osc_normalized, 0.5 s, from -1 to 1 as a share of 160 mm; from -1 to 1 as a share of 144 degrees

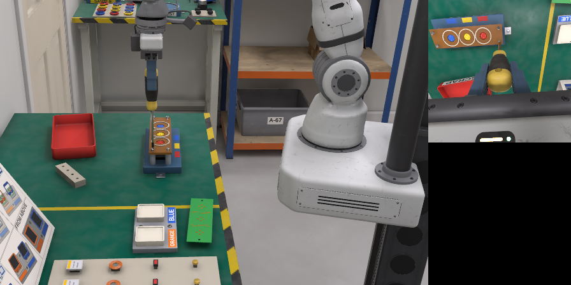R 485 82 235, 1 0 -100, -28 96 0, 31. Base. Camera 135 1241 691, 15 -88 -45, -98 -19 4

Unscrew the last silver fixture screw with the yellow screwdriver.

[0.000, -0.010, -0.002, 0.004, 0.000, -0.428, 1.00, 0.000, 0.000, 0.000]
